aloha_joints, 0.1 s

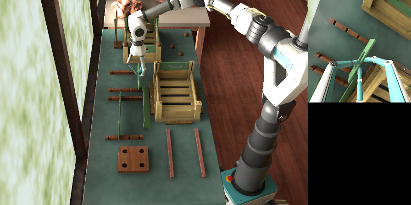R joints 100 79 -122 75 -83 69 13, 460 -584 64, 0 -1 -100, -95 32 0, 17, tips 0 -4 197, 17 11 199, -17 11 200. Torso joints 416. Base. Camera 949 829 1328, -27 -65 -71, -93 36 2
[1.746, 1.381, -2.123, 1.311, -1.447, 1.199, 0.232, 0.10, 0.000, -0.004, 0.197, 0.017, 0.011, 0.199, -0.017, 0.011, 0.200, 0.416, 0.000, 0.000, 0.000]

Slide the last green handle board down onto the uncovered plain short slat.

[1.806, 1.410, -2.088, 1.391, -1.493, 1.294, 0.216, 0.08, 0.000, -0.001, 0.196, 0.017, 0.009, 0.200, -0.016, 0.009, 0.200, 0.416, 0.000, 0.000, 0.000]
